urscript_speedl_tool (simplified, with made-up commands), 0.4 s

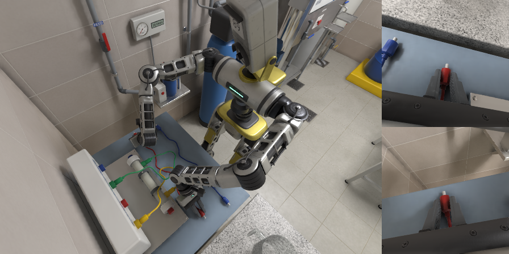R -261 893 564, -47 70 54, 75 0 66, 19. L 76 894 180, 47 71 -53, -75 -1 -66, 19. Base. Camera 911, 3 82 58, 100 -4 0

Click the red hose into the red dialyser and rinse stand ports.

right: speedl(in_tool([0.013, 0.000, -0.014, 0.02, 0.01, -0.01]), a=5)
right: rq_move(255)
left: speedl(in_tool([0.018, 0.001, -0.019, -0.04, 0.00, 0.04]), a=5)
left: rq_move(255)
set_base([0.000, 0.000, 0.000])
